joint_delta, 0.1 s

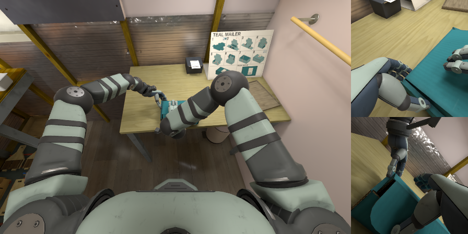R joints 104 -11 49 105 71 55 34, 500 24 945, 41 9 -91, 91 2 41, 81, tips 12 -31 88, 18 103 95, 3 104 96, -11 104 93. L joints 92 21 55 59 25 -33 -34, 585 73 925, -46 -45 -76, -88 34 33, 63, tips 13 0 104, 17 -76 106, 3 -76 105, -11 -77 102. Torso joints 803. Base. Head 0 58. Camera 117 1 1522, 53 0 -85, 0 -100 0

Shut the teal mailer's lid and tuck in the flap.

R500501497492490499489500t498500499i500500500m500500500r500500500 L483503500501484521489484t487471496i500500500m500500500r500500500 T499 B500500500
